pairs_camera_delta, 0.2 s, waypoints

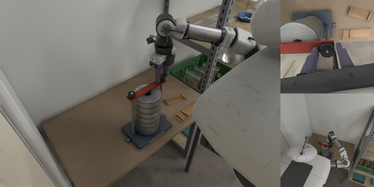R 90 -73 838, 2 74 67, 66 -51 55, 41. Base. Camera 809, -2 -73 -68

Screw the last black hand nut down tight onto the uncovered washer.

position x=+0 y=+0 z=+0 rotation rx=-0.2 ry=-7.5 rz=-7.0
